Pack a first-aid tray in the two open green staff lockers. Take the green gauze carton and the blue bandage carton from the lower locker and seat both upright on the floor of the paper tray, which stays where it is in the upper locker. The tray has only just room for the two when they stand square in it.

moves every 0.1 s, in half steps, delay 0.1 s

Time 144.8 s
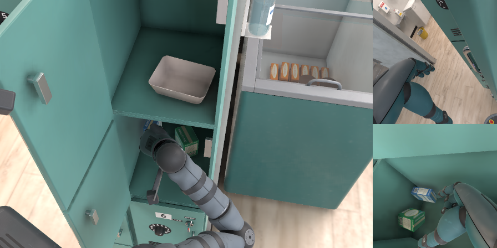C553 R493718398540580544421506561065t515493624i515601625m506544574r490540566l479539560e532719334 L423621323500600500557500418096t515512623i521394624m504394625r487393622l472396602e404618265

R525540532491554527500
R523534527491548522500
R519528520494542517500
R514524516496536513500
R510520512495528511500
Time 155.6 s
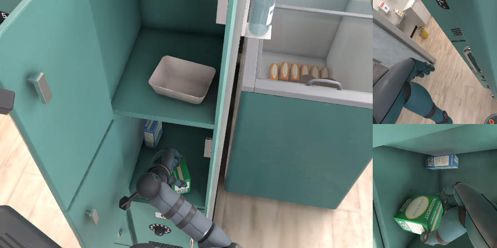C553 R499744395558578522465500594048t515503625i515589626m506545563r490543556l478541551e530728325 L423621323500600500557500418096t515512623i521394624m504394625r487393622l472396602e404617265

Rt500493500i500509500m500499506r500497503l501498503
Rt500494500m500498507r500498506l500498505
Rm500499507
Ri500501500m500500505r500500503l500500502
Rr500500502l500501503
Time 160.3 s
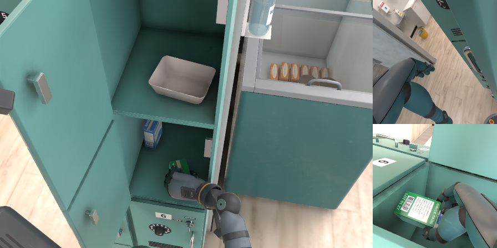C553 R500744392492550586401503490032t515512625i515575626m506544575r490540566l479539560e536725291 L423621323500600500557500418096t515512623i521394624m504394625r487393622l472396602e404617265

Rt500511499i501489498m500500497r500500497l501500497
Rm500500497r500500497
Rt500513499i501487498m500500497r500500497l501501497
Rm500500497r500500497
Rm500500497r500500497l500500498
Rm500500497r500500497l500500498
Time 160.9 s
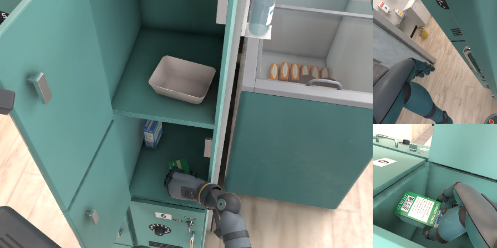C553 R500744392492550586401503490030t515513624i515574626m506544569r490540561l479540555e536725291 L423621323500600500557500418096t515512623i521394624m504394625r487393622l472396602e404617265

hold
Rm500500497r500501497l500501498
R495484493500498500500
R490468488500496500500m500500497l500501498
R479450479499490502500m500501498r499501499
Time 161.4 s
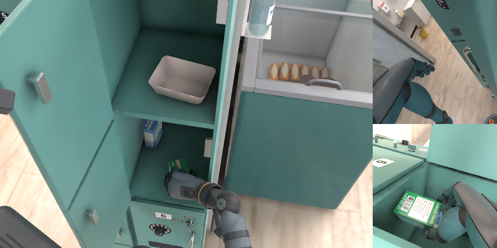C553 R499741391491550586401503488030t515513625i515574626m506544565r491541557l479541552e537723291 L423621323500600500557500418096t515512623i521394624m504394625r487393622l472396602e404617265

R468436469497484505500
R463424462495480506500e508494515
R464412460495478506500m500501499r500501499l500501499e508494529
R467406462495476506500e516482536
R469406463496474505500e521472544
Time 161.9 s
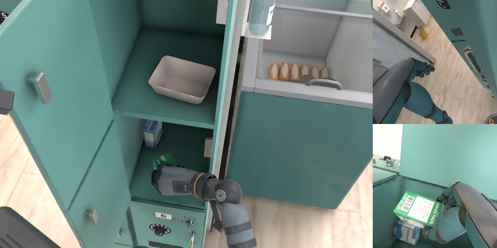C553 R489719382472553580405497470031t515513625i515574626m506545563r490542556l478542551e541720296 L423621323500600500557500418096t515512623i521394624m504394625r487393622l472396602e404618265

R471406464498474504500e518470549
R474404463499474502500e517468553
R476404462502474501500e515466556
R479404461504476502500e512464557
R483402461504478500500e509460560
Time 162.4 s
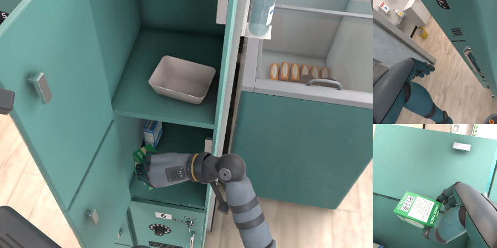C553 R482693371453553571415496447031t515513625i515573626m506546563r490542556l478542551e545710311 L423621323500600500557500418096t515512623i521394624m504394625r487393622l472396602e404618265

R486402460505482498500e504456560
R487402463506488501500e501452558
R489400468508492502500e499450557
R493398474507498503500
R496396480506506505500
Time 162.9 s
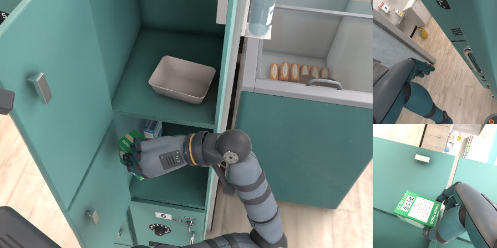C553 R479665363446549569421499439031t515513625i515573626m506546563r490542556l478542551e545696328 L423621323500600500557500418096t515512623i521394624m504394625r487393622l472396602e404618265

R499396493505516507500
R501400507505526509500
R503412526505536507500
R506426543505544503500
R510442554504548500500
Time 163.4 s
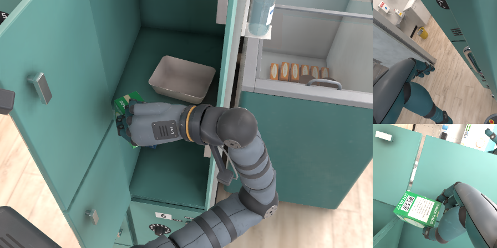C553 R480640368465543583407497463031t515513625i515574626m506546563r490542556l478542551e538677343 L423621323500600500557500418096t515512623i521394624m504394625r487393622l472396602e404618265

R511456559501550498500
R514470562498550499500
R517478562498550499500
R518486560497548496500
R520494559495548496500
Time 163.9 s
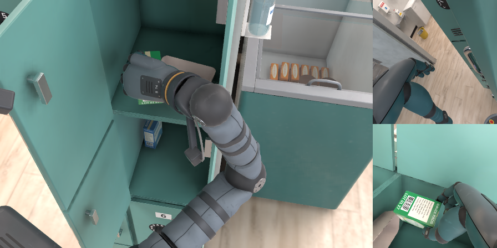C553 R486631386507545589400498508031t515513625i515574626m506546563r490542556l478542551e531666348 L423621323500600500557500418096t515512623i521394624m504394625r487393622l472396602e404618265

R520500554495544497500
R518504546496538498500
R517508537497532496500
R515508529497528496500
R511508523497522496500
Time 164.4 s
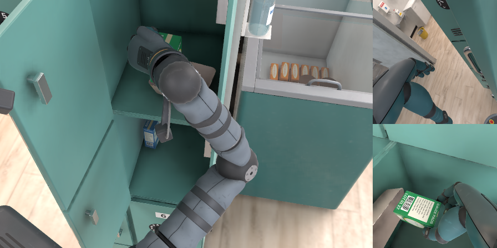C553 R493633399537549579409501542031t515513625i515574626m506546563r490542556l478542551e527662350 L423621323500600500557500418096t515512623i521394624m504394625r487393622l472396602e404618265

R506506514497516496500
R504504506
hold
hold
hold
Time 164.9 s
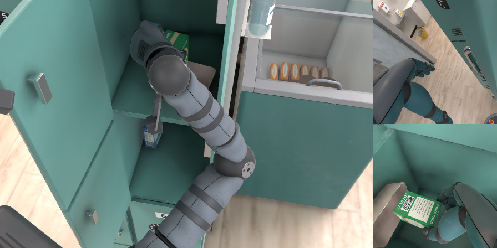C553 R494634401543550575413503549031t515513625i515574626m506546563r490542556l478542551e527661350 L423621323500600500557500418096t515512623i521394624m504394625r487393622l472396602e404618265

R501510498
R502522501
R502532501
R500534500
R499532497
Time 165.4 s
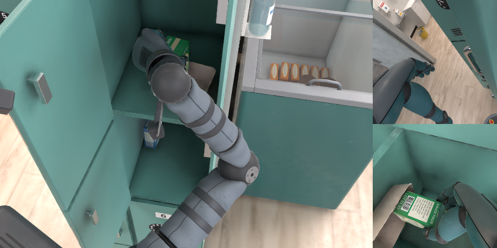C553 R494640402543549575413503549031t515513625i515574626m506546563r490542556l478542551e530666349 L423621323500600500557500418096t515512623i521394624m504394625r487393622l472396602e404618265

R500526496
R500518496500498500500
R499514497
hold
hold
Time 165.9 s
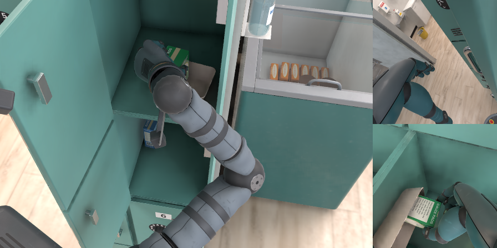C553 R495646402543549576412503548031t515513625i515574626m506546563r490542556l478542551e532670348 L423621323500600500557500418096t515512623i521394624m504394625r487393622l472396602e404618265

hold
Rt500506499i501494499
Rt499500500i500499500
Rt500499500i500501500
Rt500499500i500502500
Rt500498500i500502500
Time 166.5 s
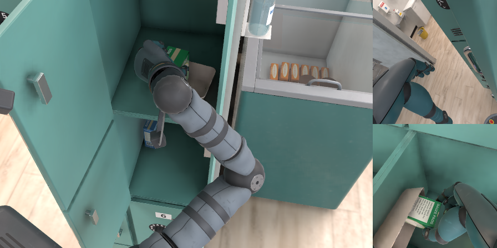C553 R495645402543550576412503548034t515511624i515576626m506546563r490542556l478542551e532670348 L423621323500600500557500418096t515512623i521394624m504394625r487393622l472396602e404618265

Rt500497500i500502500
Rt500493500i500510500m500499504r500500503l500498503
Rt500496500m500498507r500499504l500499503
Rt500499500m500498507r500498507l501498506
Rm500500506l501499503
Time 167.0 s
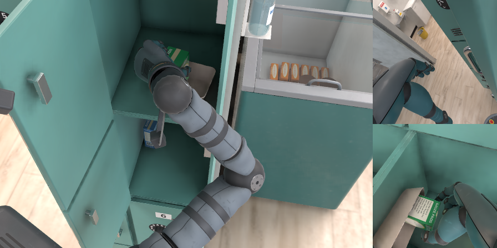C553 R494645402543550576412503548043t515506624i515586626m506543569r490541560l478540554e532670348 L423621323500600500557500418096t515512623i521394624m504394625r487393622l472396602e404618265

Rm500500505r500500504
Rt500501500r500500502l500500502
Rr500500502
Rr500500502
Rl500500502
R498500486502498501500t500493500i500507500
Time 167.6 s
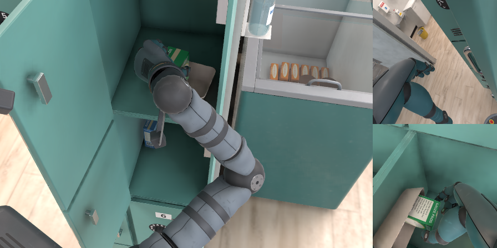C553 R494645402543550576412503548042t515507624i515586626m506543574r490540566l478540558e532670348 L423621323500600500557500418096t515512623i521394624m504394625r487393622l472396602e404618265

R493504468505492504500t500488500i500513500
R489508446505486509500t500487500i500513500
R488514428503484512500l501499500
R486528413500482518500
R485544406497480525500
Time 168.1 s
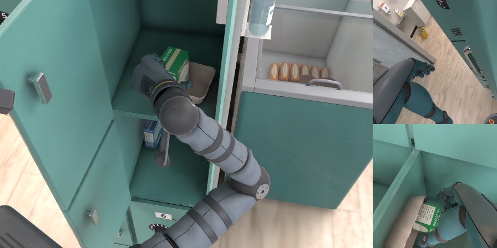C553 R491648390530550581408494538064t515493625i515600626m506543574r490540566l479539559e538677344 L423621323500600500557500418096t515512623i521394624m504394625r487393622l472396602e404618265

R488562410486482533500e536566458
R492580425471486541500
R495592446458492544500
R497598465450498543500
R495598478447504541500
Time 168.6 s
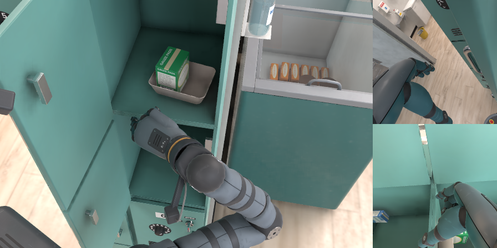C553 R488670370499572569411469532063t515493625i515599626m506543574r490540566l479539559e544699329 L423621323500600500557500418096t515512623i521394624m504394625r487393622l472396602e404617265

R493594488445508540500
R491592500445512540500e497560432
R489590513448520539500e495548433
R488584530454530535500
R484578552463540535500
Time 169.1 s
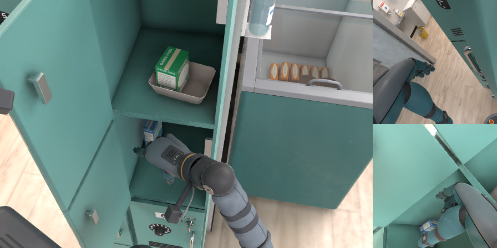C553 R484697370472592528432460561063t515493625i515599626m506543574r490540566l479539559e543714312 L423621323500600500557500418096t515512623i521394624m504394625r487393622l472396602e404617265

R481570571471548533500
R480564583477554529500
R485556586480558528500
R491546582478558527500
R497538574477556524500
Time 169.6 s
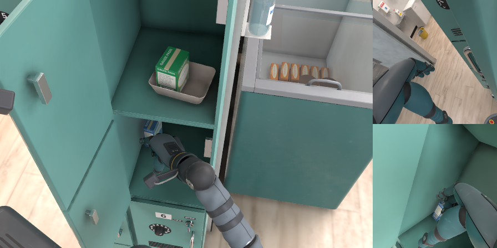C553 R479716390455587521482468593063t515493625i515599626m506543574r490540566l479539559e542715314 L423621323500600500557500418096t515512623i521394624m504394625r487393622l472396602e404617265

R502532565477552520500
R504524555479546516500
R504518546481542515500
R504516538485536513500
R503512530487532509500
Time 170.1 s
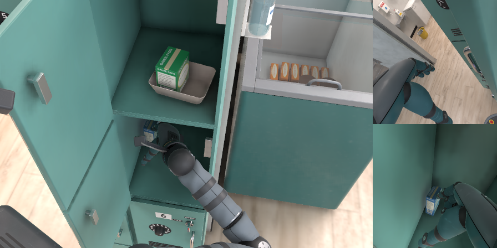C553 R480724407449583524529490595063t515493625i515599626m506543574r490540566l479539559e540712327 L423621323500600500557500418096t515512623i521394624m504394625r487393622l472396602e404617265

R502510523488526507500
R501506516493518505500e500476522
R502502510496512503500e503482512
hold
R499498497
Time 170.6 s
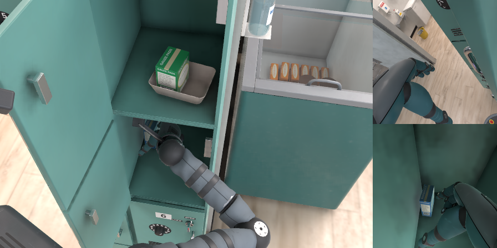C553 R480727413449582527546500589063t515493625i515599626m506543574r490540566l479539559e540708332 L423621323500600500557500418096t515512623i521394624m504394625r487393622l472396602e404617265

R500498496500500500500
hold
hold
R499500497e493514501
Re482538500
Re470554501
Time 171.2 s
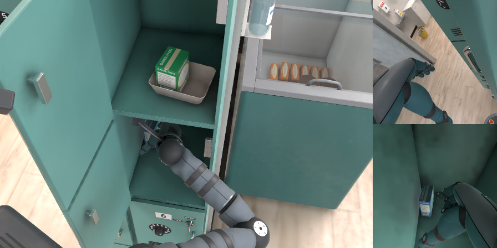C553 R480727413449582527546500589063t515493625i515599626m506543574r490540566l479539559e538712332 L423621323500600500557500418096t515512623i521394624m504394625r487393622l472396602e404617265

Re462560501
Re454560502
Re449558504
Re445554504
Re439550506
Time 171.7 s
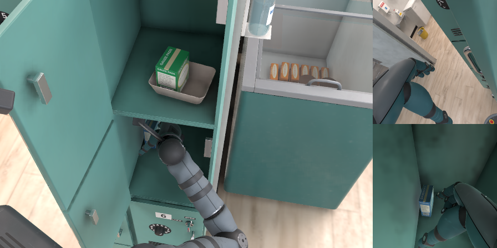C553 R480727413449582527546500589063t515493625i515599626m506543574r490540566l479539559e525728333 L423621323500600500557500418096t515512623i521394624m504394625r487393622l472396602e404617265

Re437546507
Re434542508
Re429536508
Re436526509
hold
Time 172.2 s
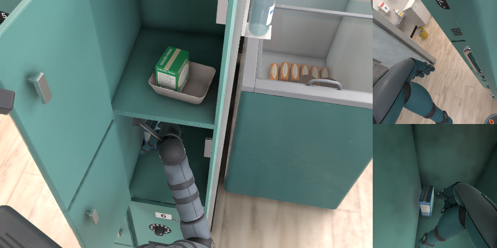C553 R480727413449582527546500589063t515493625i515599626m506543574r490540566l479539559e507738335 L423621323500600500557500418096t515512623i521394624m504394625r487393622l472396602e404617265

hold
hold
hold
hold
R498498513503498499500
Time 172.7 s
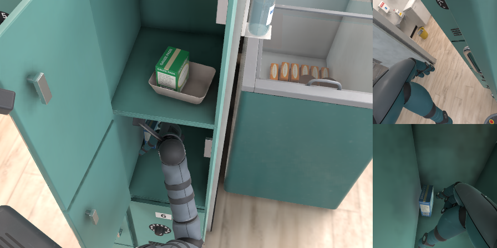C553 R480727413449582527546500589063t515493625i515599626m506543574r490540566l479539559e506739335 L423621323500600500557500418096t515512623i521394624m504394625r487393622l472396602e404617265

R499500530505496498500
R502500546508496497500
R506502556511496496500
R508508562508496497500
R507516559505496498500
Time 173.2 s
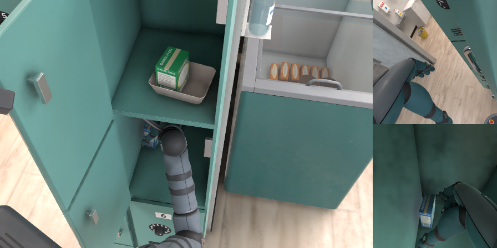C553 R481728425450582529543494590063t515493625i515599626m506543574r490540566l479539559e506735340 L423621323500600500557500418096t515512623i521394624m504394625r487393622l472396602e404617265

R504524546501496498500
R498532532496494500500
R493532519494496499500
R491530509494498499500
R490522502493496501500
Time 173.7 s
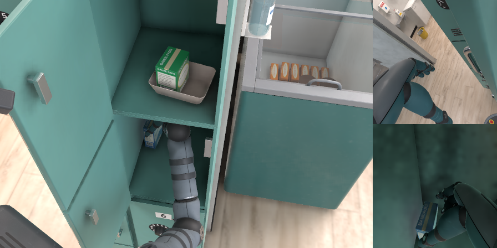C553 R481736435450583525539496592063t515493625i515599626m506543574r490540566l479539559e505733344 L423621323500600500557500418096t515512623i521394624m504394625r487393622l472396602e404617265

R493514501496496500500
R498504499498498499500
R499500497
hold
hold
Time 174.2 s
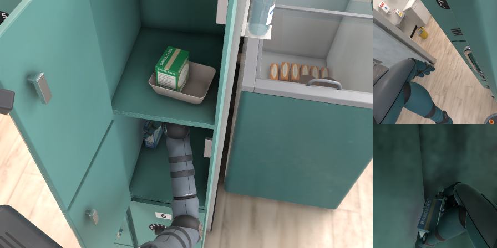C553 R480739436449584521536499593063t515493625i515599626m506543574r490540566l479539559e504733345 L423621323500600500557500418096t515512623i521394624m504394625r487393622l472396602e404617265

Rt500502500i500501500
Rt500504500i500498500
Rt500504500
Rt500504500i500497500
Rt500504500i500497500
hold
Rt500503500i500497500
Rt500503500
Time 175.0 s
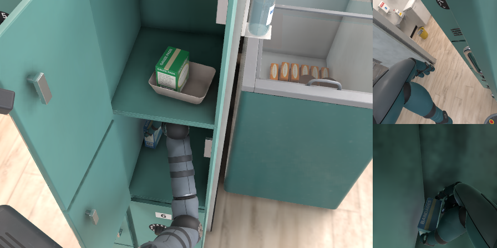C553 R480739436449584521536499593050t515503625i515592626m506543574r490540566l479539559e504733345 L423621323500600500557500418096t515512623i521394624m504394625r487393622l472396602e404617265

Rt500503500i500498500
Rt500503500i500498500
Rt500503500
Rt500503500i500498500
Rt500503500i500498500
Rt500503500
Rt500498500i500498500
Rt500501500i500499500
Rt500506500i500495500m500500498r500500498l500501499
Rt500512500i500491500m500500497r500500497l500500497
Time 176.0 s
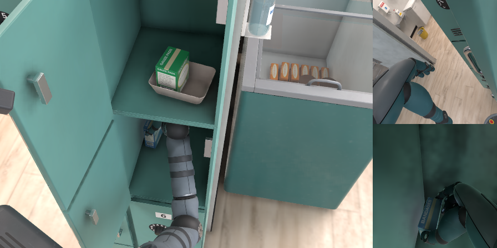C553 R480739436449584521536499593045t515506625i515589626m506543573r490540566l479539559e504733345 L423621323500600500557500418096t515512623i521394624m504394625r487393622l472396602e404617265

Rt501511500m500500497r500500497l501500497
Rt501511499i501489500m500500497r500500497l501500497
Rm500500497r500500497
Rm500500497r500500497l500500498
Rm500500497r500500497l500500498
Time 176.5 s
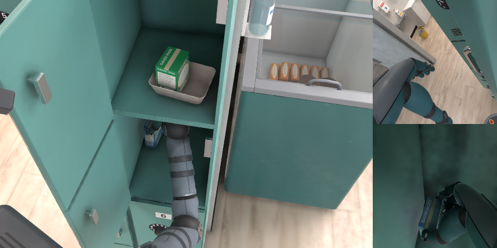C553 R480739436449584521536499593043t515508624i515588626m506544568r490540561l479539555e504733345 L423621323500600500557500418096t515512623i521394624m504394625r487393622l472396602e404617265

R500496496
R503488490t500511500m500500497r500501497l500501498
R507480481500504500500
R516478468500508500500
R522482455500512500500m500501498r499501499l500501499
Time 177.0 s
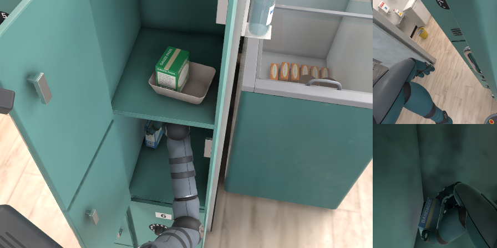C553 R482736432450584522539499592043t515508624i515588626m506544565r491541557l479540552e506733343 L423621323500600500557500418096t515512623i521394624m504394625r487393622l472396602e404617265

R526488446500514500500
R528496442500516500500
R524502445500514500500r500501499l500501499
R521506452500512500500
R518510462500510500500
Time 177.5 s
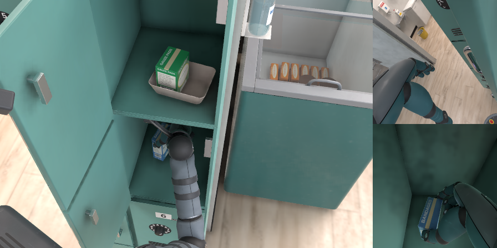C553 R489735419453583530552498586043t515508624i515588626m506545563r490542556l478542551e508739333 L423621323500600500557500418096t515512623i521394624m504394625r487393622l472396602e404617265

R514512471498508499500
R507514481
R503512488500502500500
R502506492
R500500496
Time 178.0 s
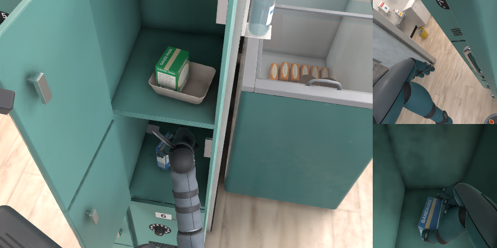C553 R491738414455584531555499583043t515508624i515588626m506545563r490542556l478542551e508742327 L423621323500600500557500418096t515512623i521394624m504394625r487393622l472396602e404617265

hold
hold
Rt501505500i500495500
Rt500499500i500499500
Ri500501500
Rt500499500i500502500
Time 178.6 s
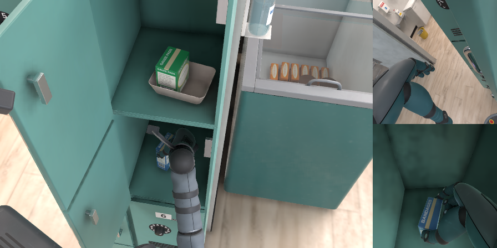C553 R491738414455584531555499583046t515506624i515589626m506545563r490542556l478542551e508742327 L423621323500600500557500418096t515512623i521394624m504394625r487393622l472396602e404617265

Rt500499500i500502500
Rt500497500i500502500
Rt500490500i500508500m500499504r500500503l500499503
R499500497m500499507r500499504
Ri500504500m500499507r500497504l501498506
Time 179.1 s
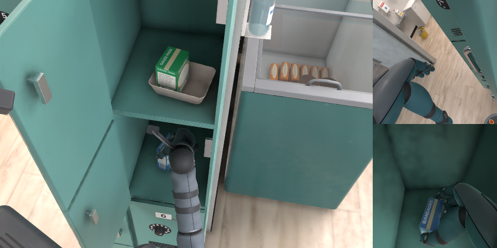C553 R491738414455584531555499583058t515498625i515598626m506543567r490542559l478541553e508742327 L423621323500600500557500418096t515512623i521394624m504394625r487393622l472396602e404617265

Rt500498500m500500506r500499505l500499503
Rm500500504l500500503
Rm500500503r500500504l500500502
Rr500500502
Rr500500502
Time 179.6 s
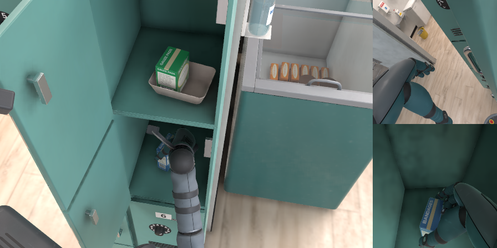C553 R491739414455584531555499583060t515496624i515598626m506543574r490540565l478540558e508742327 L423621323500600500557500418096t515512623i521394624m504394625r487393622l472396602e404617265

Rl501500501
R498488495502498496500t501501500l501499502
R496472489506492487500t501506501i500495501m500500499r500500499l501499500
R502464483507486477500t500501500i500499500m500500501r500500501l500500501
R509464478504482464500t500502500i500499500m500501500r500500501
R516472481503476453500t500505501i500496501m500500499r500500499l500500499
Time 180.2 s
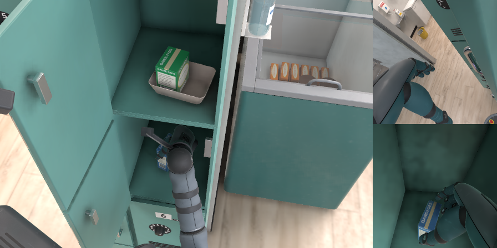C553 R492732412467589530546487588056t515498625i515596626m506543574r490540566l479539560e513739329 L423621323500600500557500418096t515512623i521394624m504394625r487393622l472396602e404617265

R527486491502472445500t500499500i500501500m499500500r500500499l500499500
R530496501504470442500t500503500i500497500m500500499l500500499
R525502508509468444500t500507500i500494500m500500497r500500497l500501498
R515504510513464446500t500510501i500491501l501501497
R503504508513462446500t500495499i500504499m500500502r500500502l501500501
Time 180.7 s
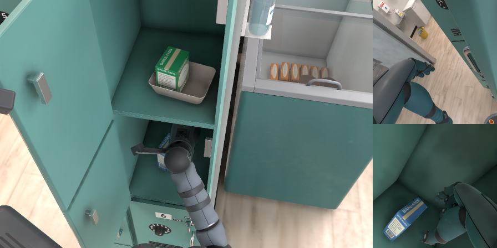C553 R501731413509594533505467594044t515507626i515588627m506544571r490540563l479540557e525731327 L423621323500600500557500418096t515512623i521394624m504394625r487393622l472396602e404617265

R491504505515462447500r500500502l500500502
R483506503515460447500r500500502l500500502
R478508500513460446500r500500501e531470491
R472512498512462448500i500501500l500499501e529468496
R471514495510464452500
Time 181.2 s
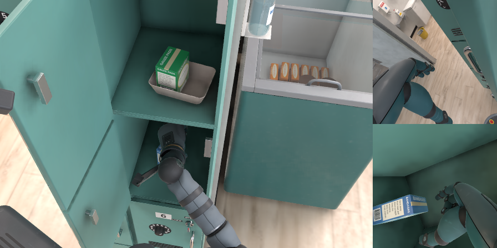C553 R497733415539576552453468582056t515498624i515595626m506544574r490540566l479539559e534724324 L423621323500600500557500418096t515512623i521394624m504394625r487393622l472396602e404617265

R474516494509466453500
R479518492507470459500
R482518491505474462500
R485514490504478469500
R487512489503482475500
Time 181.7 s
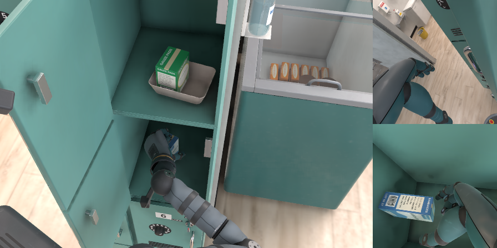C553 R492737414548556568423489563056t515498624i515596626m506544574r490540566l478539560e538718324 L423621323500600500557500418096t515512623i521394624m504394625r487393622l472396602e404617265

R491510491503486479500
R493506492502488483500
R495502493501492489500
hold
hold
